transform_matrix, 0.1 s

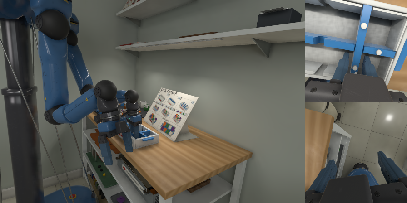R 309 -488 925, 20 -24 -95, -76 -65 0, 94. L 448 -145 845, 14 4 -99, 28 -96 0, 32. Base. Camera 222 -1027 1232, 33 92 -20, 94 -33 6
right matrix: 0.614 -0.764 0.197 0.309 -0.726 -0.645 -0.238 -0.488 0.309 0.003 -0.951 0.925; gripper: 0.094
left matrix: 0.952 0.275 0.138 0.448 0.272 -0.961 0.043 -0.145 0.144 -0.004 -0.990 0.845; gripper: 0.032
base: 0.000 0.000 0.000

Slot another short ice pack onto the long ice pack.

right matrix: 0.614 -0.764 0.198 0.309 -0.726 -0.645 -0.238 -0.488 0.310 0.003 -0.951 0.925
left matrix: 0.951 0.275 0.139 0.448 0.272 -0.961 0.043 -0.145 0.145 -0.003 -0.989 0.850
